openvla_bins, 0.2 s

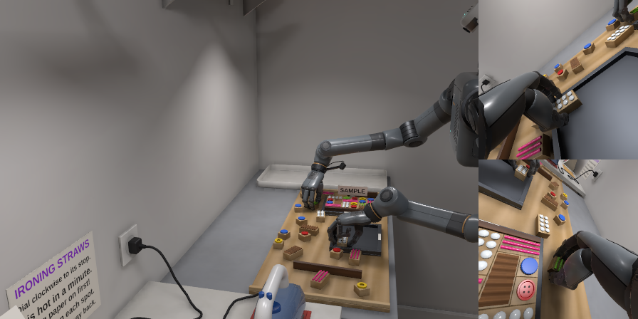R 306 185 1893, 3 97 26, -66 21 -72, 27, tips 17 26 123, 26 70 124, 6 70 124, -13 41 62. L 344 272 1536, -19 92 34, 93 28 -24, 33, tips 19 -23 122, 26 -72 125, 6 -73 124, -13 -42 56. Base. Camera 709, -3 -97 -26

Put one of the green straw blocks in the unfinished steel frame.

128 124 127 128 128 128 34 128 128 128 128 128 128 128 128 128 128 128 127 130 124 136 128 120 135 111 128 129 129 128 127 128 128 128 128 128 128 128 128 128 128
